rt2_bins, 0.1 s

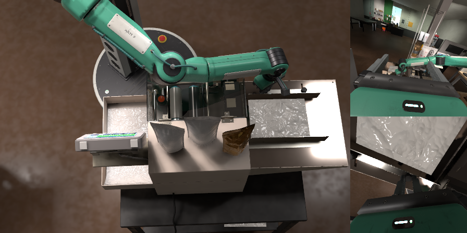R 639 77 949, 1 -9 -100, -18 -98 9, 19. L 423 330 1392, 69 -72 -7, -72 -69 11, 110. Camera 955 -613 2668, -27 21 -94, 73 69 -5

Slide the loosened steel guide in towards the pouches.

0 130 126 128 128 128 128 224 128 128 128 128 128 128 0
